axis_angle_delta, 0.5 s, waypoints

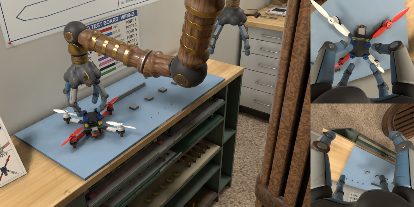R 602 -354 1061, 0 0 -100, 0 100 0, 195, tips 0 -110 179, 109 0 179, 0 109 179, -109 0 179. L 619 360 978, 0 0 -100, -58 82 0, 82, tips 0 51 179, 51 0 179, 0 -51 179, -51 0 179. Base. Camera -449 736 1598, 73 -47 -49, -55 -83 -3

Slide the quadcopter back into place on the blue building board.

right position: 0.0 0.0 0.0; rotation: -0.12 -0.99 -0.03 0.1
left position: -1.2 -0.6 -0.2; rotation: 0.00 0.01 1.00 36.9; thumb: 0.0 -0.1 0.0; index: 0.0 0.0 0.0; middle: 0.0 0.0 0.0; ring: 0.0 0.0 0.0
base: 0.0 0.0 0.0
